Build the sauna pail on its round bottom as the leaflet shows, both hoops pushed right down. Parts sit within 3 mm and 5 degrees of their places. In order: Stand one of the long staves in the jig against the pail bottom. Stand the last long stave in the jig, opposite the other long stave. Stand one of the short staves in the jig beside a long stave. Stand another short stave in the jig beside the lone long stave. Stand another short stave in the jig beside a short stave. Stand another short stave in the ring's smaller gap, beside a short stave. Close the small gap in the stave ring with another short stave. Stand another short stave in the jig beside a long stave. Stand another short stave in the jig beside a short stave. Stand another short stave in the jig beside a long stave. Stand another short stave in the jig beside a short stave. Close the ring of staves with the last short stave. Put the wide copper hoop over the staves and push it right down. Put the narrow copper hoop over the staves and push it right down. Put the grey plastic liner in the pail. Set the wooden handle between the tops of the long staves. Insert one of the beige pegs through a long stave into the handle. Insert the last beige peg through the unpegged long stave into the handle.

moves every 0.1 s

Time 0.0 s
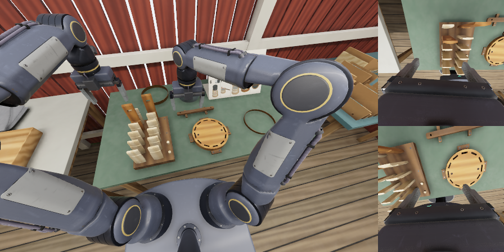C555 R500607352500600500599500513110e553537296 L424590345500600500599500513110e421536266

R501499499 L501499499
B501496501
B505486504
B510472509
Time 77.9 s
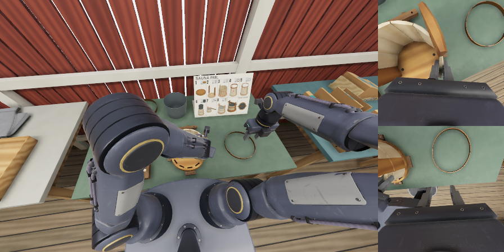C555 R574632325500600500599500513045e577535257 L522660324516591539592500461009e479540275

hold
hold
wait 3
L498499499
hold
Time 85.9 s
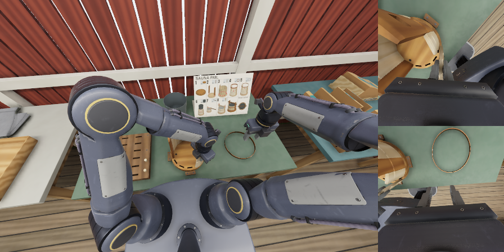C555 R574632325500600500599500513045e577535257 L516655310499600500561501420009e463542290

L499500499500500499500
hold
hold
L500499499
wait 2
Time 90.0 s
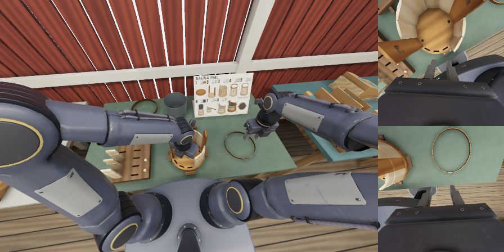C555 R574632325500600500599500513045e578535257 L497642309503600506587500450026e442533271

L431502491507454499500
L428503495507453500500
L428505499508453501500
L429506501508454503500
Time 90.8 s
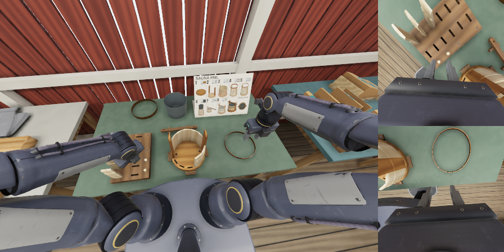C555 R574632325500600500599500513045e578535257 L431647307476595517556499583026e422534249

L429505499502455509500
L432505499501458509500
L446504499501466507500
L463502499500477505500
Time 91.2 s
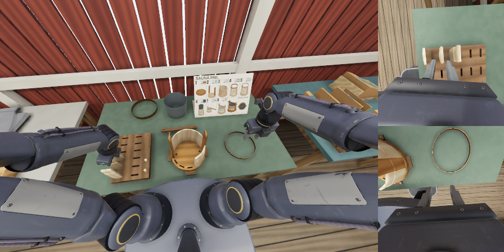C555 R574632325500600500599500513045e578535257 L404649306461592499498500600026e425533259

L479500499500488504500
L493499500500496502500
hold
hold
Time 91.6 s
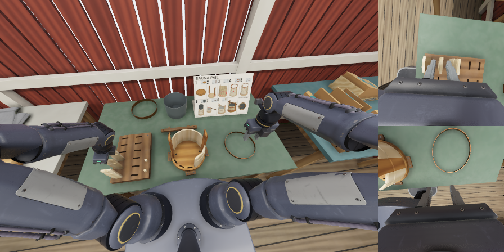C555 R574632325500600500599500513045e578535257 L399649306459591494486500599026e425534263

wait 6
L500500500
hold
hold
hold
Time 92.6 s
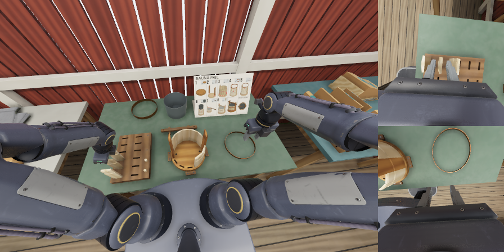C555 R574632325500600500599500513045e578535257 L399649307458591494487500599026e426534263

L501510499
L501521499
L500524499
L500521499500500500474
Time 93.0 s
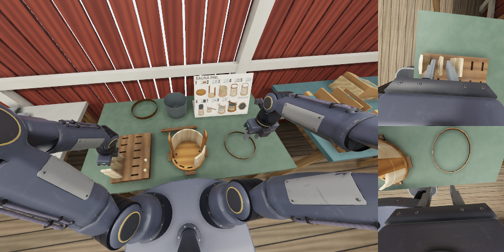C555 R574632325500600500599500513045e578535257 L399657307458591494487500599026e428535272

L501512499
L501504499
hold
hold
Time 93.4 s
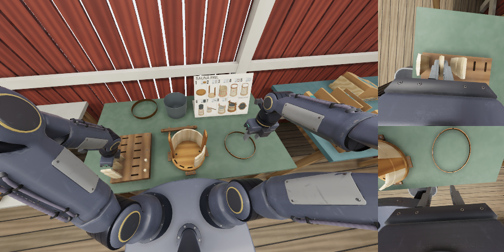C555 R574632325500600500599500513045e578535257 L399660307458591494487500599009e430536277

hold
L500497499
L500487499
L503477500500502500500
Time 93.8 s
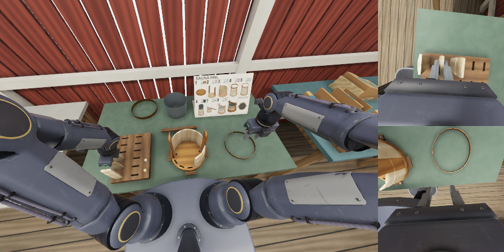C555 R574632325500600500599500513045e578535257 L399658307458591494487500599009e429535273

L518474500500508500500
L534478500500515500500
L548487502500521500500
L557496502500525500500
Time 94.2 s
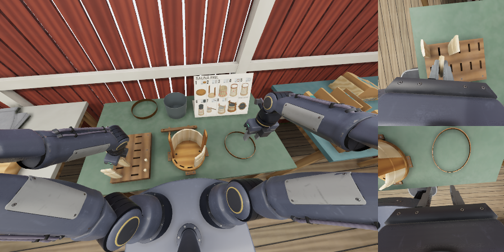C555 R574632325500600500599500513045e578535257 L416649308458591506513500599009e427533260

L562500502500527500500
L563501501500527500500
L562501501500527499500
L564501501499528499500
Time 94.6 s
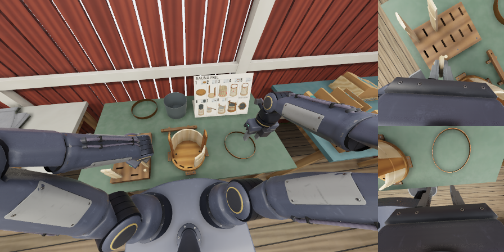C555 R574632325500600500599500513045e578535257 L444649309463590522552500585009e433532262

L564501502499528499500
L563503504500526499500
L557508509500520499500e540502517
L548512513499512499500
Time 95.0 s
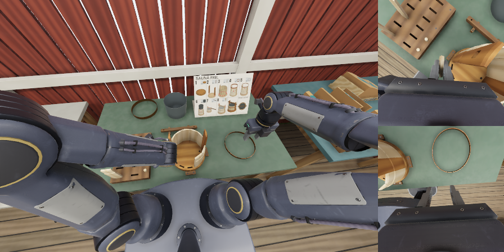C555 R574632325500600500599500513045e578535257 L466650311472590532576500565009e448532268

L536513515500507499500
L523512513
L510507507500500499500
hold
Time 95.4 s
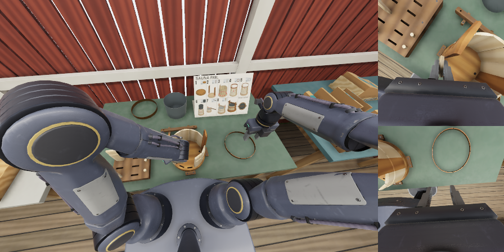C555 R574632325500600500599500513045e578535257 L478655316474591533579500561009e459534275

L500499499
hold
hold
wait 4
L504502503
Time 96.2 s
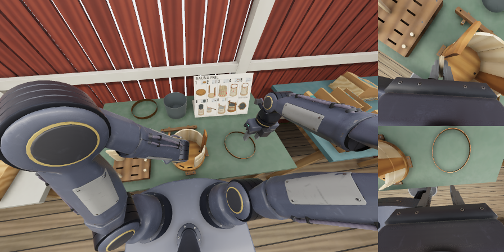C555 R574632325500600500599500513045e578535257 L478655316475591533579500561009e459534275

L509505506500501500500
L507507504
L503507501
L500507500501500500500
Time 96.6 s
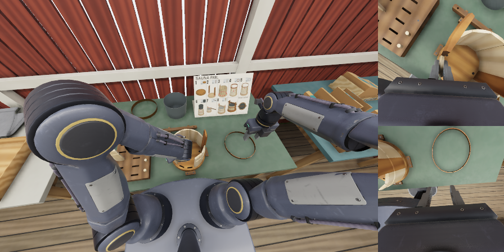C555 R574632325500600500599500513045e578535257 L481658318475591533580500560009e464536278

L500506500
L500504499
hold
hold
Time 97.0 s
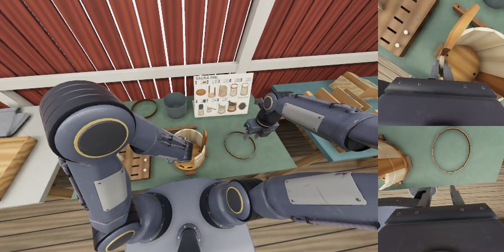C555 R574632325500600500599500513045e578535257 L481660318474591534580500560009e466537279

L499499499
L499500499
L499504499
L500507499500500500517
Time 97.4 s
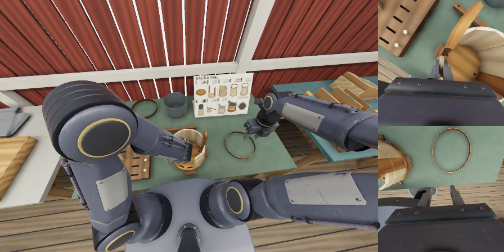C555 R574632325500600500599500513045e578535257 L481661318475591534580500560009e467537279

L500505499
hold
hold
L499498499
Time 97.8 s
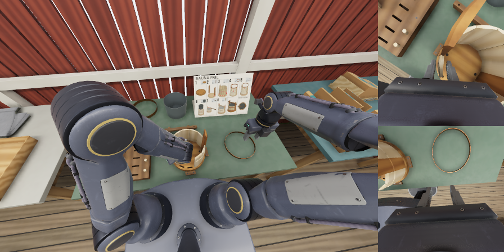C555 R574632325500600500599500513045e578535257 L481662318474591534580500560026e469538280

L499487499
L499474499
L499462497
L496458492500499500500
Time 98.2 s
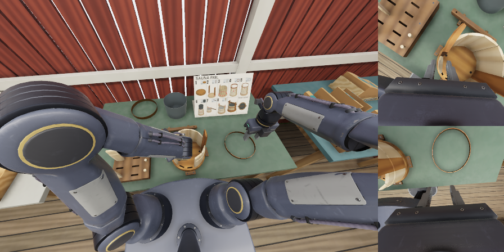C555 R574632325500600500599500513045e578535257 L481650317475591534580500560026e459534274

L486468478498493498500
L473483465495485496500
L456495467494479494500
L443503475493475492500
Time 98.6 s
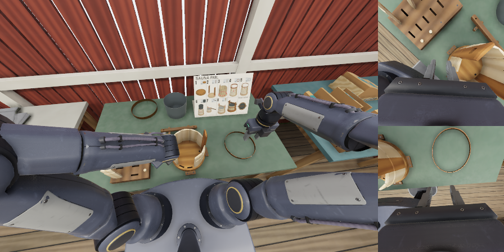C555 R574632325500600500599500513045e577535257 L466643305475594521563499578026e440531263

L438507483493475492500
L438506487495477493500
L438506488496477492500
L439506489497478492500
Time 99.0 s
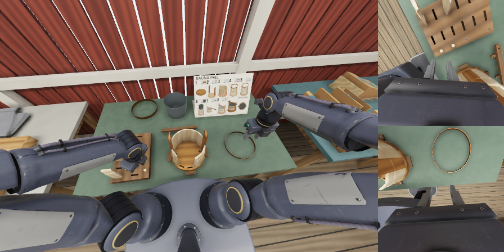C555 R574632325500600500599500513045e578535257 L440646300483598506532500595026e422533250

L437506489497478492500
L437506490498478492500
L441506491499479493500
L443505492500480493500
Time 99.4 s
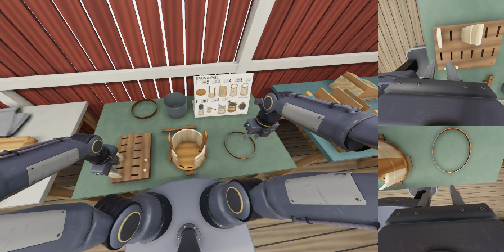C555 R574632325500600500599500513045e578535257 L417648296494600500505500600026e418535240

L454504494500484495500
L468502495500489497500
L484501498500495499500
L494500499
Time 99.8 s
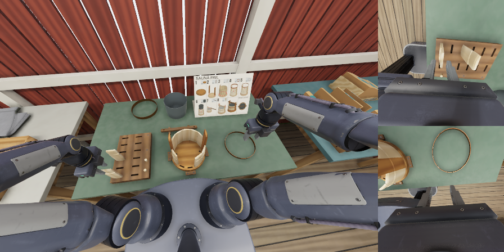C555 R574632325500600500599500513045e578535257 L403650294501600500488500599026e419535243

hold
hold
hold
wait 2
L500511500
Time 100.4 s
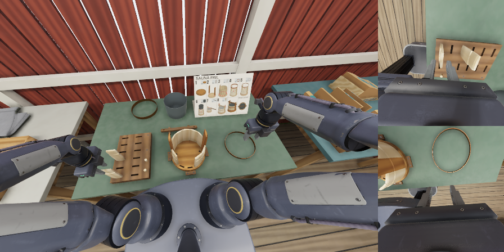C555 R574632325500600500599500513045e578535257 L403650295500600500488500599026e419535243

L500521500
L500524500
L500521499500500500474
L500513498
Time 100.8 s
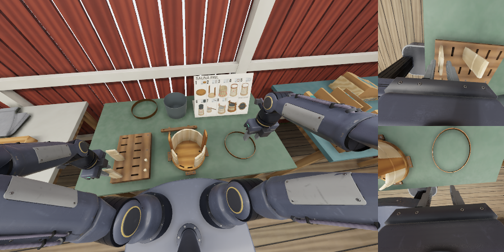C555 R574632325500600500599500513045e578535257 L403659295500600499487501599026e421534257

hold
hold
hold
hold
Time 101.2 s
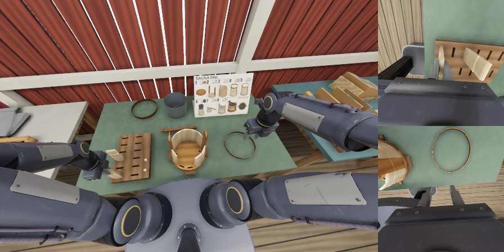C555 R574632325500600500599500513045e578535257 L403660294500600500488500599009e421535259

L500497500
L501485500
L505474500
L523474501500503500500
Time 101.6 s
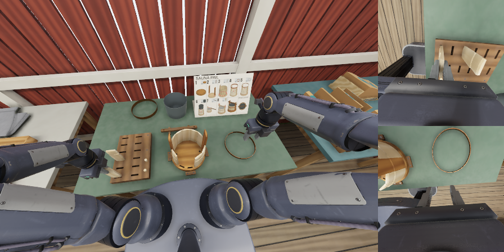C555 R574632325500600500599500513045e578535257 L404654295500600500488500599009e420534249

L543479504500507500500
L557488506500509500500
L565495506500510499500
L569498507500511499500
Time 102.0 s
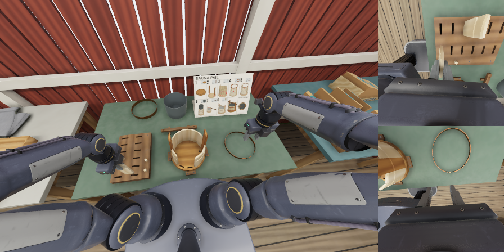C555 R574632325500600500599500513045e578535257 L426648297499600500500500600009e418535242

L569498507500511499500
L570498506500511499500
L569498507500511499500
L569501508500512499500e538493538
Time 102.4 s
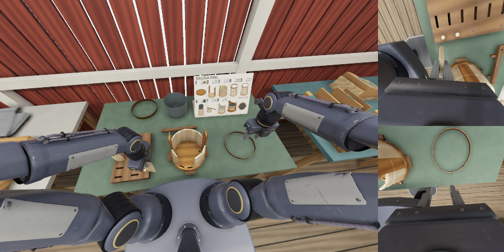C555 R574632325500600500599500513045e578535257 L455647301499600500516500599009e426533255

L568505508500512498500
L562510509500511498500
L553514509499510499500
L542516508499509499500
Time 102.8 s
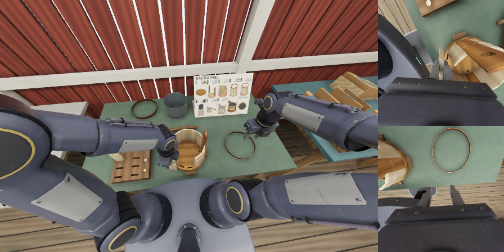C555 R574632325500600500599500513045e578535257 L479650304499600500531500595009e446532271

L528514507500506498500
L515509504501503499500
hold
hold
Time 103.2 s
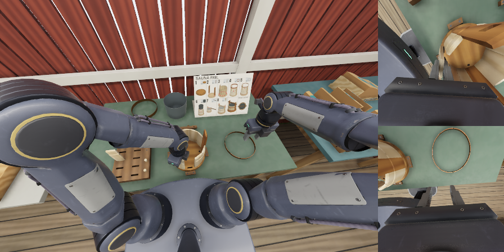C555 R574632325500600500599500513045e578535257 L490655306499600500538500592009e453534276

L499500499500500499500
hold
hold
hold
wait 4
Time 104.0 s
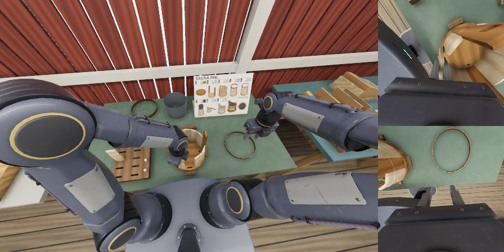C555 R574632325500600500599500513045e578535257 L490655306500600500538500592009e453534277

L502502505
L503505510
L502507508499500501500
L501507503
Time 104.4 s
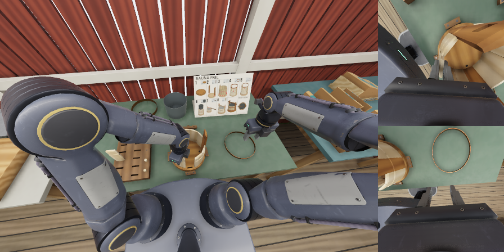C555 R574632325500600500599500513045e578535257 L491658309499600499538501592009e456536280

L500506500
L499506499
hold
hold
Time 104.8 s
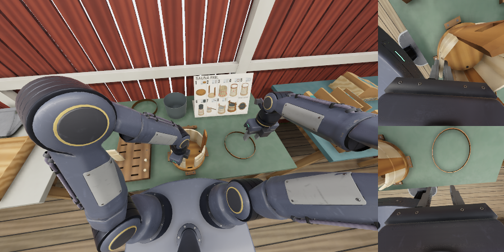C555 R574632325500600500599500513045e578535257 L491660310499600499538501592009e458537282

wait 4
L499500498
hold
hold
hold
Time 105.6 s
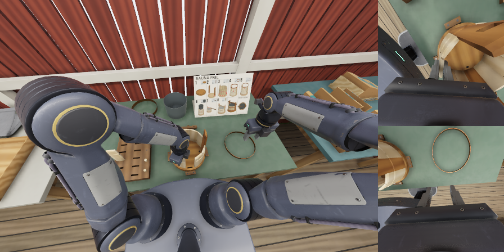C555 R574632325500600500599500513045e578535257 L491660309499600499538501592009e458536282

L499504499
L499508499500500500517
hold
hold
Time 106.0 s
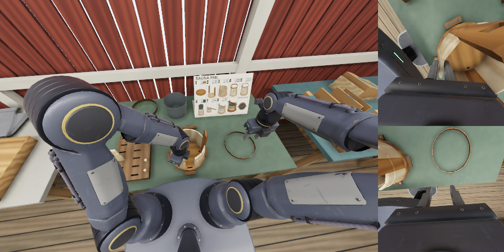C555 R574632325500600500599500513045e578535257 L491662309499600499538501592016e459537283

hold
L500498499
L500486499
L499471499
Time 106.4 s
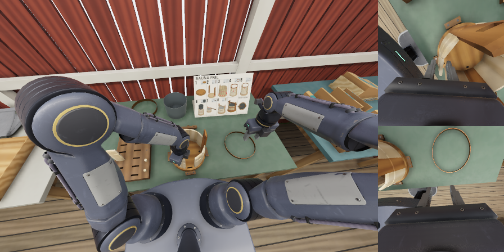C555 R574632325500600500599500513045e577535257 L491658309499600499538501592026e458536281

L496460498
L490458495
L471469491500496500500
L450484489500492500500
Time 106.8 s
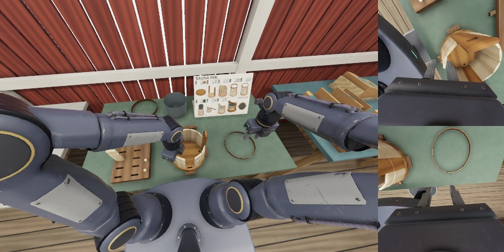C555 R574632325500600500599500513045e577535257 L482644307500600500535500594026e444532269

L437497494500490500500
L434503502500488500500
L432505508500487500500
L433506511500488501500
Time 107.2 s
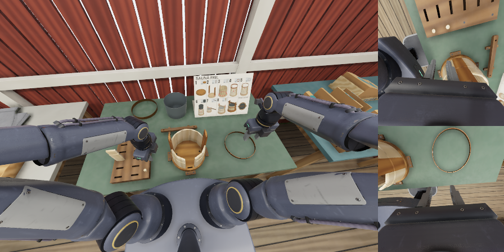C555 R574632325500600500599500513045e578535257 L454645309501600500518500598026e429532259

L433506511500489501500
L432506512500489501500
L431506512500489501500
L432507512500489501500
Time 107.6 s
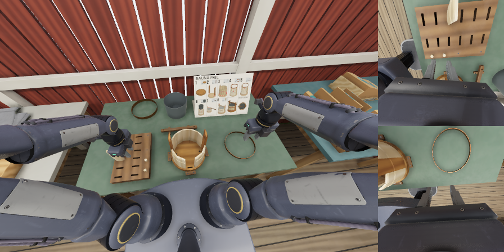C555 R574632325500600500599500513045e578535257 L426647314501600499502501600026e424533258

L434506512501490501500
L437506512501490501500
L451504509500492501500
L466503505500495501500
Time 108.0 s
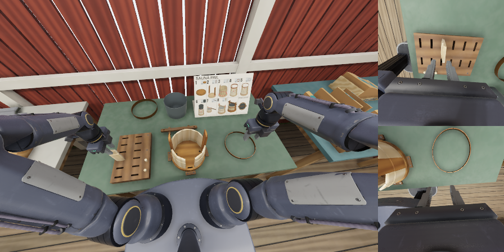C555 R574632325500600500599500513045e578535257 L404649318501600500489500599026e422535266

L483501502
L494500501500499501500
hold
hold
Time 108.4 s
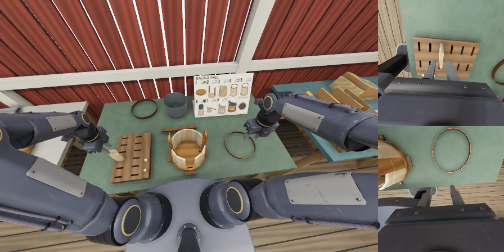C555 R574632325500600500599500513045e578535257 L399650319500600500487501599026e421536268

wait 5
L501500499
hold
hold
hold
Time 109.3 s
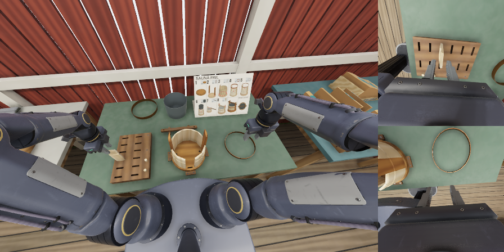C555 R574632325500600500599500513045e578535257 L399650319500600500487500599026e421536268

L500510499
L501520499
L501523499
L500521499501500500474
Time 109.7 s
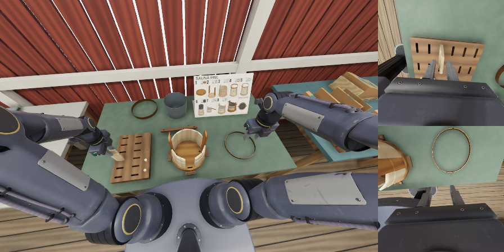C555 R574632325500600500599500513045e578535257 L400657319500600499487501599026e421538274

L500513499
hold
hold
hold
hold
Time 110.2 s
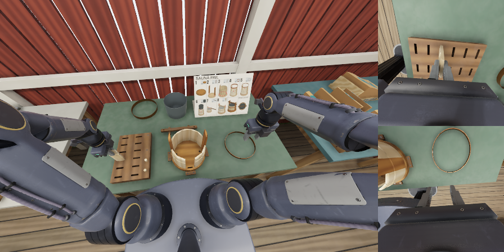C555 R574632325500600500599500513045e578535257 L400660319500600500487500599009e420539277

L500497499
L500486499
L504475498
L520473493
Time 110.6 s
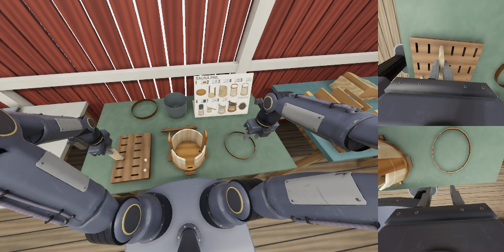C555 R574632325500600500599500513045e578535257 L400655319500600500487500599009e421537271

L537478488
L550487484
L558495481
L561498480
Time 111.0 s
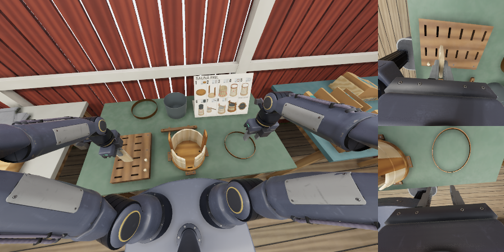C555 R574632325500600500599500513045e578535257 L421649313500600500487500599009e423534258

L561498479
L560498480
L561498480
L562498480
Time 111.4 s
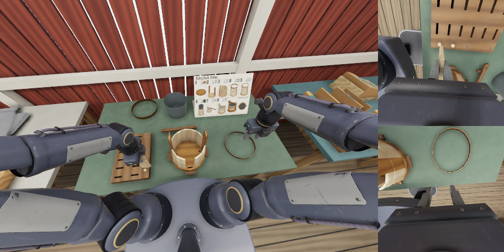C555 R574632325500600500599500513045e578535257 L447648304499600501487499599009e425533255

L561498480
L563499482
L564501485
L562504493
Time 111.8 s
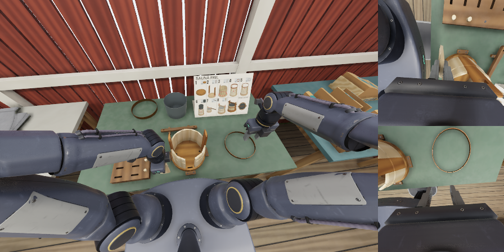C555 R574632325500600500599500513045e578535257 L474648297499600501487499599009e436531261

L558508502
L553512510
L546514516
L536513518
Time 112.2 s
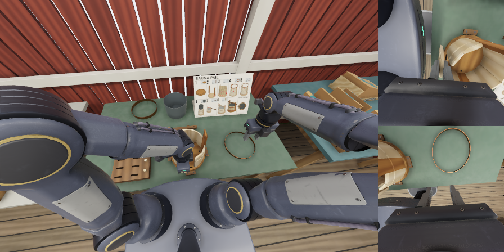C555 R574632325500600500599500513045e578535257 L497652300499600500487500599009e457533272

L525510515
L512506509500500499500
hold
hold
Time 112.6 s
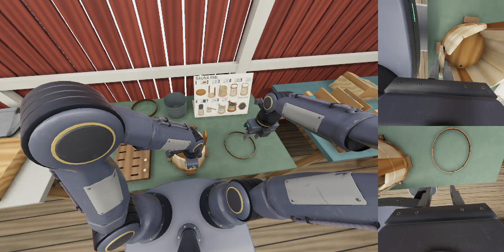C555 R574632325500600500599500513045e578535257 L503655304500600500487500599009e463535276

hold
hold
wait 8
L498502505
L497506511
